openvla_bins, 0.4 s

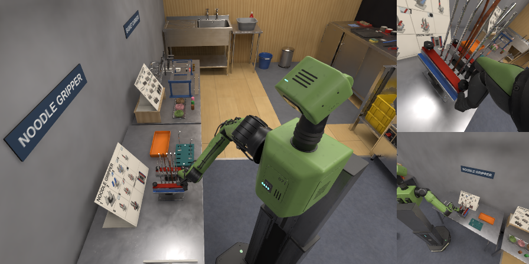R -94 307 1265, -7 79 61, -42 -58 70, 25, tips 16 19 106, 17 74 107, 6 44 74, -10 41 66. Base. Camera 1973, -2 -76 -65

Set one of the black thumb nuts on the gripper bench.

127 127 128 128 128 128 63 128 130 128 128 126 128 128 128 128 128 128 128 128 128 128
